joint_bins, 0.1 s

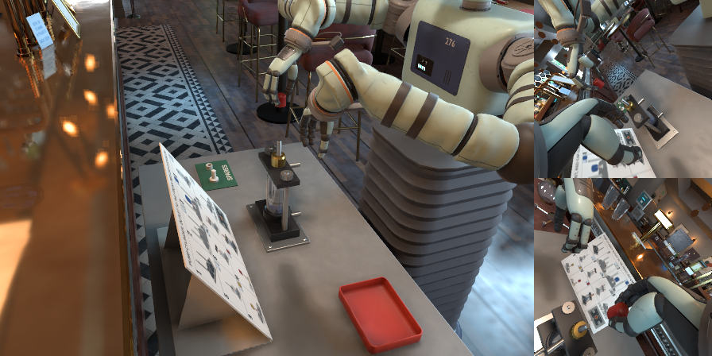R joints 88 41 -64 106 92 -97 94, 479 -1 374, 0 0 -100, 94 34 0, 17, tips 13 26 104, 20 55 105, 5 55 105. L joints 64 60 -43 94 136 -94 -15, 471 178 344, 0 0 -100, -5 100 0, 41, tips 13 -14 104, 20 -67 106, 6 -67 105. Torso joints 351. Base. Camera 783 818 750, -26 -78 -56, -95 31 1

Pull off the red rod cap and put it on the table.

126 132 129 131 128 129 125 7 128 128 128 128 128 128 128 128 128 136 112 123 115 138 114 115 147 128 128 128 128 128 128 128 128 128 128 128 128 128
